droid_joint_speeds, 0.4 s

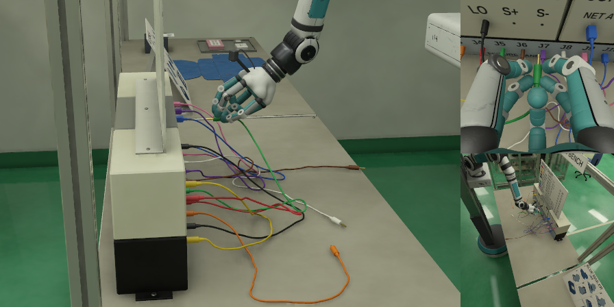R joints 51 59 104 109 40 -14, 551 -363 205, 74 5 -67, -50 -62 -60, 22, tips 0 -24 147, 23 -8 147, 8 7 143, 13 -17 93, -10 -7 145. Torso joints 970. Base. Camera 728 1259 716, -11 -93 -35, -99 12 0

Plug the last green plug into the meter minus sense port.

[-0.18, 0.23, -0.38, -0.03, -0.11, 0.22, 0.96, 0.000, 0.000, 0.000, 0.000, 0.000, 0.000, 0.000, 0.000, 0.000, 0.000, 0.000, 0.000, 0.000, 0.000, 0.000, 0.000, 0.000, 0.000, 0.000]
